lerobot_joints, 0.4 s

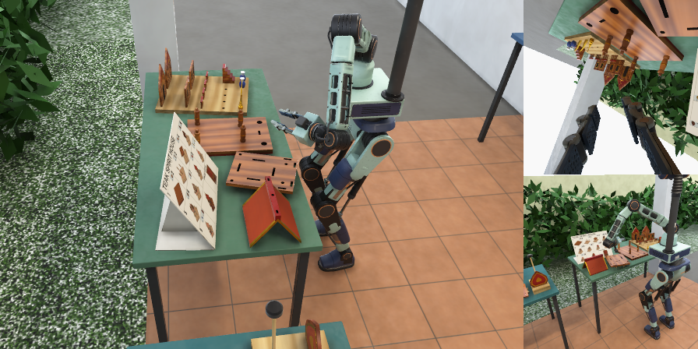R joints -56 54 12 94 -58 102 -57, 382 237 993, 47 -85 -23, 64 51 -57, 37. Torso joints 374. Base. Camera 702 1646 1903, -14 -76 -63, -99 15 4
{"j1.pos": -56.4, "j2.pos": 54.3, "j3.pos": 12.0, "j4.pos": 94.3, "j5.pos": -58.0, "j6.pos": 102.4, "j7.pos": -57.4, "grip.pos": 27, "t1.pos": 374.4, "forward.pos": 0.0, "left.pos": 0.0, "turn_left.pos": 0.0}

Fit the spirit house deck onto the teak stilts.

{"j1.pos": -68.6, "j2.pos": 61.1, "j3.pos": 9.8, "j4.pos": 101.2, "j5.pos": -63.5, "j6.pos": 100.7, "j7.pos": -67.7, "grip.pos": 27, "t1.pos": 373.6, "forward.pos": 0.0, "left.pos": 0.2, "turn_left.pos": 0.0}
